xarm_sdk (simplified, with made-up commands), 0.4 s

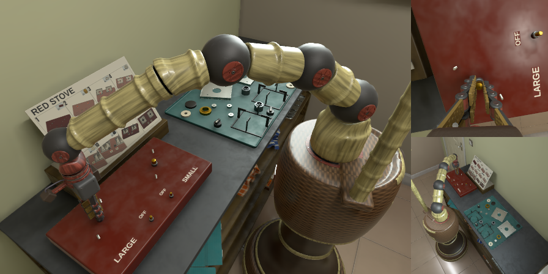R 691 439 107, 0 0 -100, -92 39 0, 13. Base. Camera 235 768 816, 24 -70 -67, -95 -31 -2
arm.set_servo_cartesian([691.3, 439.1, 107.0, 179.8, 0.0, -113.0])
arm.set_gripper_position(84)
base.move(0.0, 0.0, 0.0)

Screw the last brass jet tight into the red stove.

arm.set_servo_cartesian([691.4, 438.6, 106.6, 179.9, 0.0, -136.4])
arm.set_gripper_position(1)
base.move(0.2, 0.1, 0.0)
